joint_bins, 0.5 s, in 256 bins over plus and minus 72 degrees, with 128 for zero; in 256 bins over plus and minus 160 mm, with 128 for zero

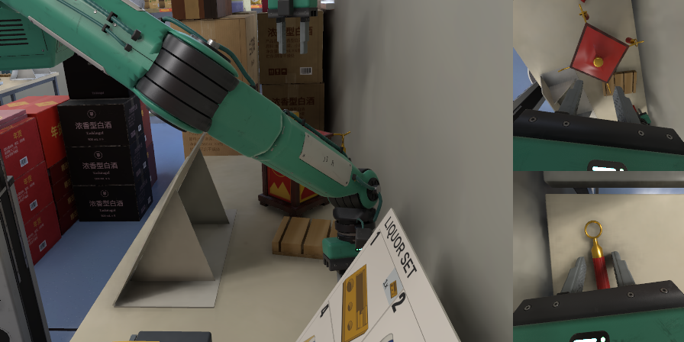R joints 56 37 -95 59 63 -63 -50, 619 -408 17, -2 -26 -96, -100 8 0, 40. L joints 92 24 -93 86 92 -87 108, 639 72 417, 0 -2 -100, 72 -69 1, 48. Torso joints 888. Base. Camera 321 -1038 528, 18 92 -35, 98 -20 -4

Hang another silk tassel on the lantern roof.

128 128 128 128 128 128 128 1 128 128 128 128 128 128 128 111 128 128 128 128
